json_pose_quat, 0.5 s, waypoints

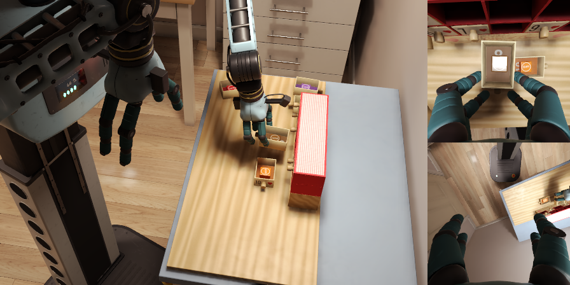R 336 -93 1312, 0 0 -100, 0 100 0, 112, tips 19 -66 131, 19 66 131, -19 66 131, -19 -66 131. L 333 337 898, 20 8 -98, 33 -94 0, 45, tips 18 29 131, 19 -33 131, -19 -24 130, -19 23 130. Base. Camera 718 -492 1873, -36 56 -74, 85 53 -1
{"right": {"position": [0.336, -0.093, 1.312], "rotation": [0.001, 0.000, -1.000, 0.000], "gripper": 0.112, "thumb": [0.019, -0.066, 0.131], "index": [0.019, 0.066, 0.131], "middle": [-0.019, 0.066, 0.131], "ring": [-0.019, -0.066, 0.131]}, "left": {"position": [0.333, 0.337, 0.898], "rotation": [0.020, -0.980, -0.168, -0.108], "gripper": 0.045, "thumb": [0.018, 0.029, 0.131], "index": [0.019, -0.033, 0.131], "middle": [-0.019, -0.024, 0.130], "ring": [-0.019, 0.023, 0.130]}, "base": [0.000, 0.000, 0.000]}

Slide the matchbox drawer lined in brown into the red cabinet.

{"left": {"position": [0.351, 0.324, 0.900], "rotation": [0.024, -0.975, -0.190, -0.110], "gripper": 0.030, "thumb": [0.018, 0.025, 0.131], "index": [0.019, -0.025, 0.131], "ring": [-0.019, 0.025, 0.131]}}
